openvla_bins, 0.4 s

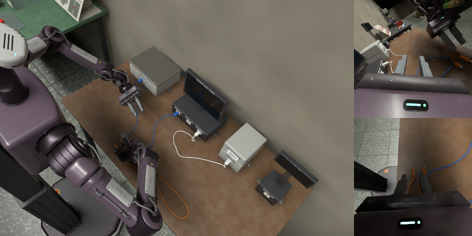R -275 141 1317, -56 -7 83, 70 -58 42, 30. L -187 -31 1339, 50 83 -26, -82 55 19, 30. Base. Camera 2069, 8 -53 -85

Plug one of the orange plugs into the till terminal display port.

117 126 140 127 128 126 69 128 128 128 128 128 128 69 128 128 128
